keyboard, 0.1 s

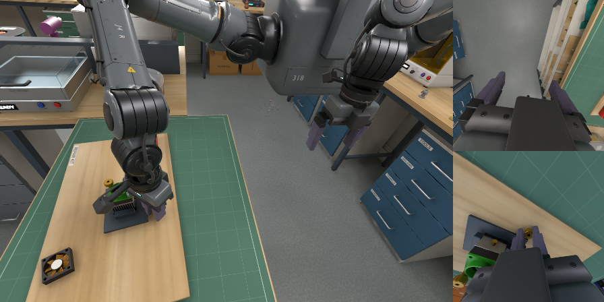R -140 488 271, 0 100 0, 85 0 -52, 19. L 286 339 395, 0 100 0, -99 0 -15, 94. Base. Camera 520, 5 70 71, 100 -7 0

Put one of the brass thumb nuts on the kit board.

R> z13
